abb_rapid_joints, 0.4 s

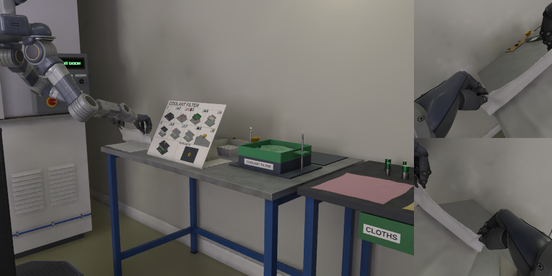R joints 56 40 -93 77 12 -15 37, 614 -152 957, 43 21 -88, 85 23 47, 0, tips 12 44 124, 21 46 124, 2 50 127, -13 47 122, -27 49 109. L joints 39 57 -111 77 -23 -32 102, 614 83 957, 44 -19 -88, -86 18 -47, 0, tips 13 -46 124, 22 -52 126, 3 -51 125, -13 -47 122, -28 -49 109. Torso joints 737. Base. Camera -513 -1880 1270, 67 72 -17, 73 -68 -1
T_ROB_R: MoveAbsJ [56.2,40.4,-92.7,77.2,11.8,-15.2,36.8], vmax, fine, tool0;
T_ROB_R: g_MoveTo 0.0;
T_ROB_R: Set_thumb [11.7,43.6,123.5];
T_ROB_R: Set_index [21.4,46.0,124.2];
T_ROB_R: Set_middle [2.4,50.1,127.3];
T_ROB_R: Set_ring [-13.0,47.1,121.6];
T_ROB_R: Set_little [-27.0,49.1,109.1];
T_ROB_L: MoveAbsJ [38.8,57.1,-111.2,77.4,-22.8,-31.9,102.2], vmax, fine, tool0;
T_ROB_L: g_MoveTo 0.0;
T_ROB_L: Set_thumb [13.5,-45.7,123.7];
T_ROB_L: Set_index [21.6,-52.4,126.2];
T_ROB_L: Set_middle [3.1,-50.9,125.5];
T_ROB_L: Set_ring [-12.5,-46.9,122.0];
T_ROB_L: Set_little [-27.9,-49.0,108.8];
Set_torso [737.3];
Set_base [0.0,0.0,0.0];

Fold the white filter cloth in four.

T_ROB_R: MoveAbsJ [64.2,34.9,-96.8,80.4,7.7,-13.1,34.5], vmax, fine, tool0;
T_ROB_R: Set_thumb [21.5,85.4,96.1];
T_ROB_R: Set_index [17.4,23.1,111.1];
T_ROB_R: Set_middle [5.9,33.8,117.7];
T_ROB_R: Set_ring [-13.0,47.0,121.6];
T_ROB_R: Set_little [-27.1,49.0,109.1];
T_ROB_L: MoveAbsJ [43.3,52.4,-113.5,80.3,-30.9,-33.8,104.0], vmax, fine, tool0;
T_ROB_L: Set_thumb [22.1,-87.2,96.9];
T_ROB_L: Set_index [18.4,-25.3,112.6];
T_ROB_L: Set_middle [5.1,-38.0,118.4];
T_ROB_L: Set_ring [-12.5,-46.8,122.0];
T_ROB_L: Set_little [-27.9,-49.8,108.7];
Set_base [-0.1,0.1,0.0];
